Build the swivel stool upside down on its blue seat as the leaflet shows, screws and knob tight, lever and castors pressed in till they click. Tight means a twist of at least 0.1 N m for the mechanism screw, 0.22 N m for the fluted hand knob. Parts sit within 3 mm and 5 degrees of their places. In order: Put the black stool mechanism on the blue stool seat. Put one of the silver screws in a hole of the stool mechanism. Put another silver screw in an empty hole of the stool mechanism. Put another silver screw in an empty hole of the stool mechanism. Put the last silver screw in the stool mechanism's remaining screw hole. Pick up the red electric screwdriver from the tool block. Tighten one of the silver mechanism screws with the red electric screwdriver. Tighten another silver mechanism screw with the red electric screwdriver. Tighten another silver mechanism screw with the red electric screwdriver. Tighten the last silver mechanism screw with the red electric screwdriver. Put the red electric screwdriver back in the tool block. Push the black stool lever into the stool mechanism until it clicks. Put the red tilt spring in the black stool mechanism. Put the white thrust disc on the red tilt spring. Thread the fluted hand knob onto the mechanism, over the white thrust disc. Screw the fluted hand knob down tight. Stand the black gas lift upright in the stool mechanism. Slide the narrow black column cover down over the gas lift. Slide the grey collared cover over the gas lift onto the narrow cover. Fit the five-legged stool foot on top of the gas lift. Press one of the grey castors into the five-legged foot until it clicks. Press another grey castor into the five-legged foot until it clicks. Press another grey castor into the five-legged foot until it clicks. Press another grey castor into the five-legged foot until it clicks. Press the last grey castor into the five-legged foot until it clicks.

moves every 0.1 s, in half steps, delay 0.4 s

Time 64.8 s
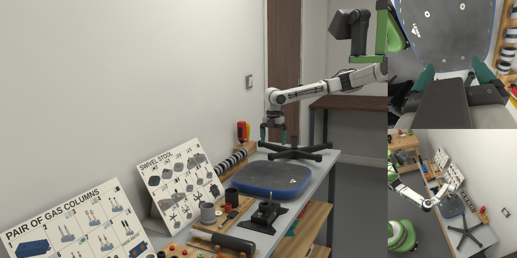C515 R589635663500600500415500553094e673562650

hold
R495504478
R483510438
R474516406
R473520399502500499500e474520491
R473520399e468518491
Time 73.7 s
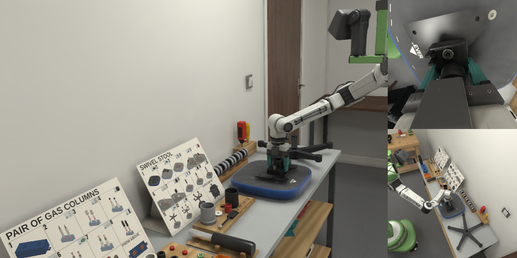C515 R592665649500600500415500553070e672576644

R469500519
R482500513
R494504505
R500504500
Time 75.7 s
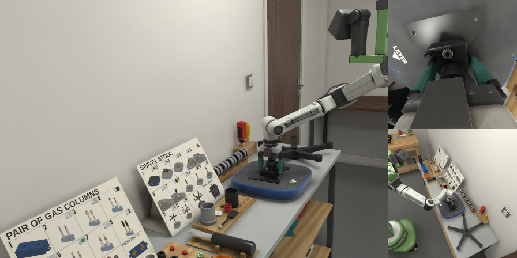C515 R584668654500600500416500554094e663578642

hold
R500456500e507472515
R497414497500500500460e514450525
R488402484500500500460e507448523
R476418463500500500460
R458448442
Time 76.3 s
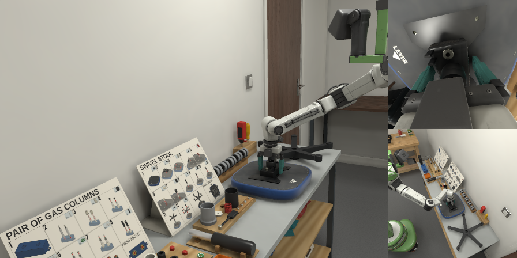C515 R584663654500600500416500554094e664576643

R446478425
R440496415499500498460e435504482
R438500413500500500460
R438506416500500500460
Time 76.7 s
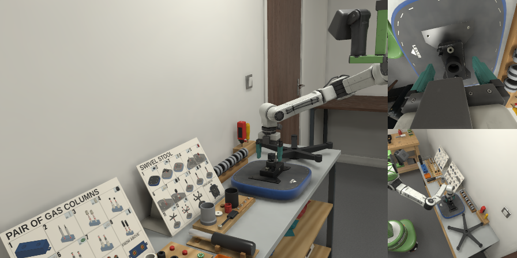C515 R579649647500600501416499554086e662568646

R441516416500500500465
R445528418
R449540420e438524459
R452550426e438526453
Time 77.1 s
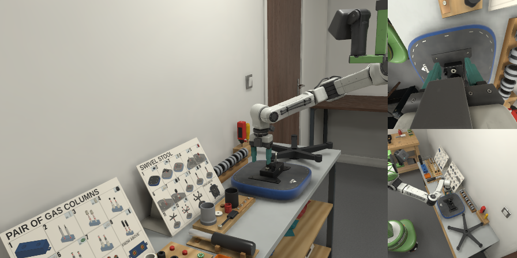C515 R566649629500600500416500554050e648571642

R458562436e448532449
R473580457e464540452
R489588481e480542459
R498560494
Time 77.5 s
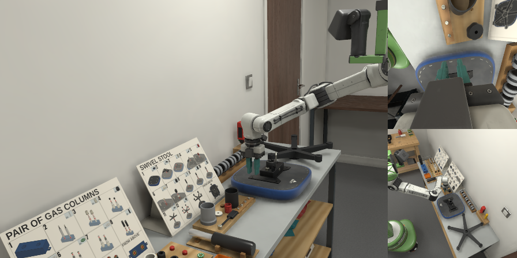C515 R555657612501600500416500554024e635576633

hold
hold
hold
hold
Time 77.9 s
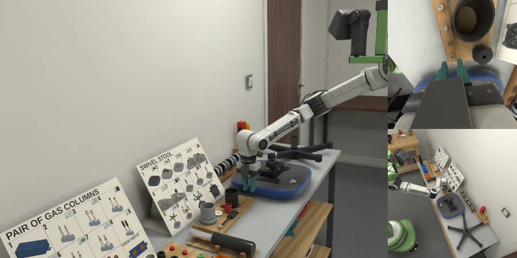C515 R551673606501600500416501554024e629583624

R501508502
R501516502
R501518502
R500518500
R502518499
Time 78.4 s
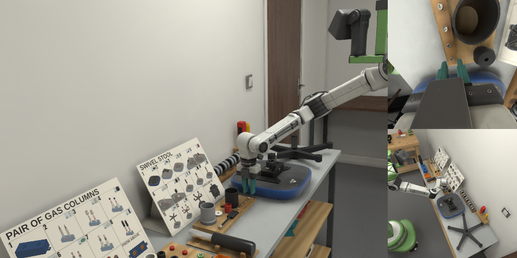C515 R551673606500600500416500554024e629584624

R503518500
hold
hold
hold
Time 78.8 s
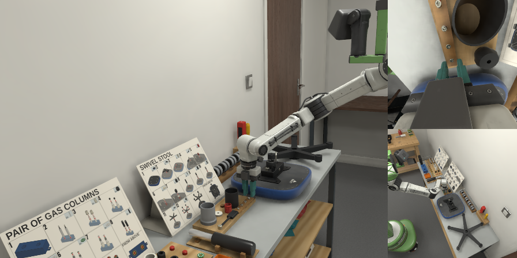C515 R551677607500600500416500554024e629586622

R500500500500500500476
hold
hold
R500498500
hold
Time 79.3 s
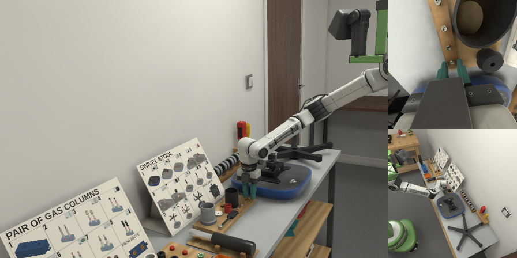C515 R551679607500600500416500554024e629586622

hold
hold
hold
R500478500
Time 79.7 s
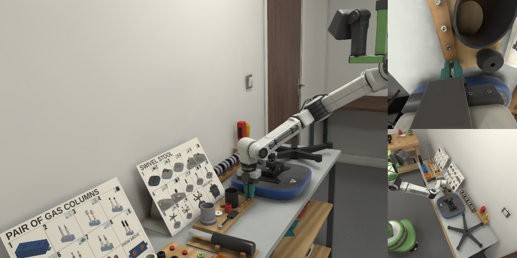C515 R551679607500600500416500554010e629586622

R500454500
R500428506e509464532
R500414513e509454538
R497418539
R495436568
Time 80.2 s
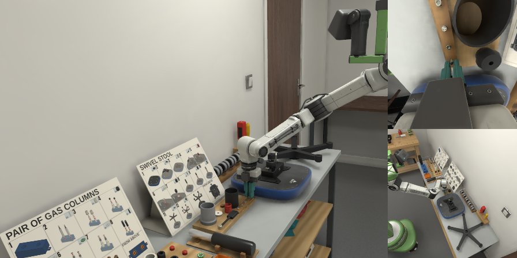C515 R551674607500600501416500554010e630585624

R498456586
R504472594
R520488596e527482525
R534500595e538488525
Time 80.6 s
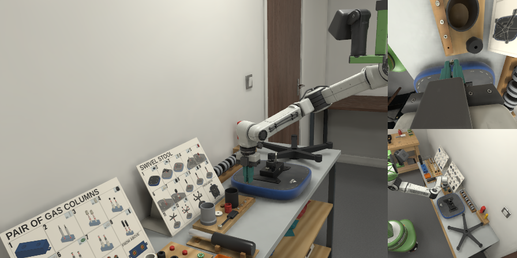C515 R551658615500600500416500554010e632576631

R546508590e543496526
R547514579e541502520
R532512549e526502512
R513504518
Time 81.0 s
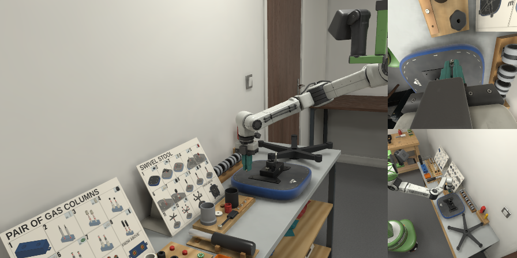C515 R554655635500600500416500554010e637572636

hold
hold
hold
R499512498
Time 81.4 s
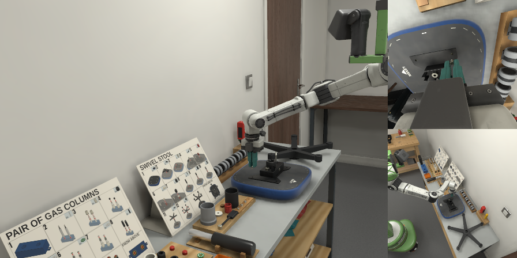C515 R561657646500600500416500554010e643572639

R499526498
R500534500
R501532502
R500530500
R499526498
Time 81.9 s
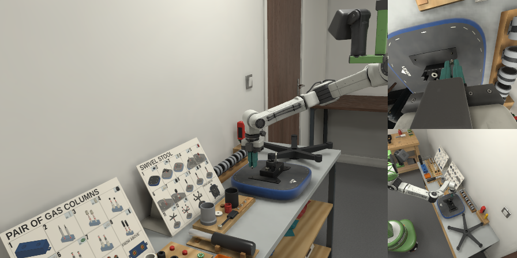C515 R561660646500600500416500554010e642574638

R500520500
R500514500
R500510500
R500508500
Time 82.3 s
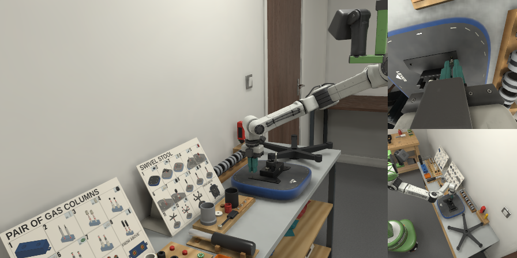C515 R561666646500600500416500554010e641577635

hold
hold
hold
hold
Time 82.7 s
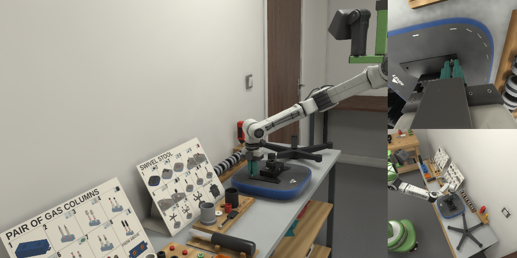C515 R561669646500600500416500554010e640579634

R502500499500500500512
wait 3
R498500501
hold
hold
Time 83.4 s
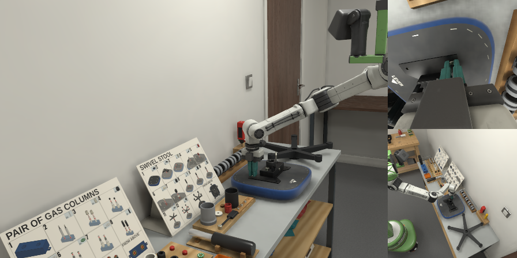C515 R561669646501600500416501554014e640579634

hold
R500460500e512476516
R498424494e516458528
R483424475e500462518
R466454445500500500503e476482497
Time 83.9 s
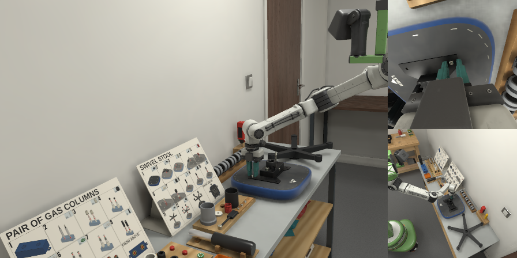C515 R561669646500600500416500554022e640579634

R459480425e464496483
R461496415e461504476
R469508408e464510473
R476510405e469514474
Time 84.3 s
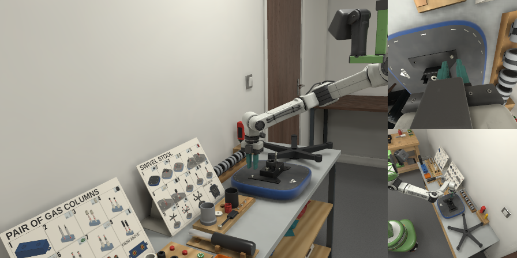C515 R559657642500600500416500554022e640572637

R482512405e472516474
R484516405e472518471
R486524407e471522467
R488534415e473526463
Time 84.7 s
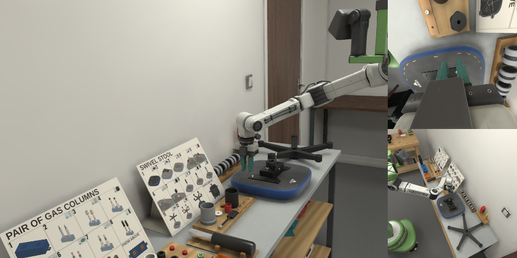C515 R551657624500600501416500554025e632574632

R493560446e480534462
R498576476e487536464
R500556494
R500520497
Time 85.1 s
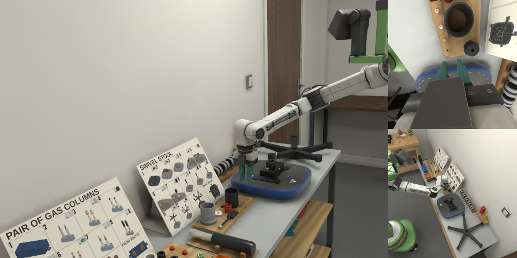C515 R547661604500600501416500554025e626579625

hold
hold
hold
R500506500
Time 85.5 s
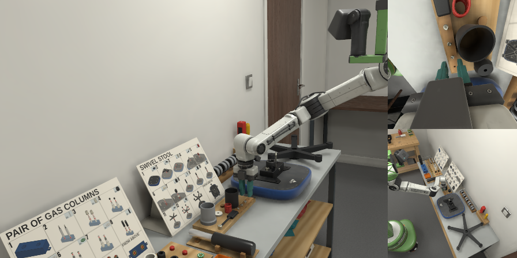C515 R547673599500600500416500554025e624584620

R500514500
R500520500
R500518500
R499518498
R500516500
